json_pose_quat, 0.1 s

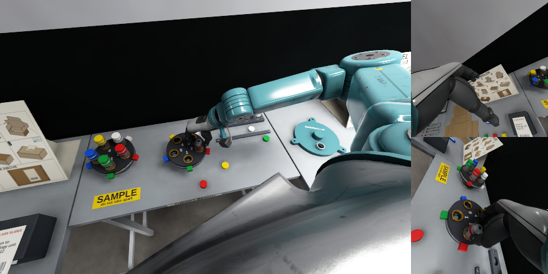R 391 -185 117, -1 0 -100, 79 61 -1, 24, tips 14 27 124, 24 66 125, 7 65 126. L 446 351 529, 0 0 -100, -100 0 0, 96, tips 15 12 123, 21 -106 124, 4 -106 125. Base. Head -31 54. Camera 105 -38 589, 50 -31 -81, -52 -85 0
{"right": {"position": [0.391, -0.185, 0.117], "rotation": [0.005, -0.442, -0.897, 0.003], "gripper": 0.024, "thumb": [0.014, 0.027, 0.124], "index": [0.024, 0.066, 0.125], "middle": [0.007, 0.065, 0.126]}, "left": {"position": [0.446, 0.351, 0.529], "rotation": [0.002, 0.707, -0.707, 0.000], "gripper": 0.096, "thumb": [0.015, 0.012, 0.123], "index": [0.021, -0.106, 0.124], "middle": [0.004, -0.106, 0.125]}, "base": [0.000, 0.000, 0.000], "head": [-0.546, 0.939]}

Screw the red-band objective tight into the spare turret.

{"right": {"position": [0.390, -0.184, 0.117], "rotation": [0.001, -0.633, -0.774, 0.002], "gripper": 0.009, "thumb": [0.018, 0.047, 0.118], "index": [0.022, 0.056, 0.122], "middle": [0.006, 0.054, 0.121]}, "head": [-0.543, 0.938]}
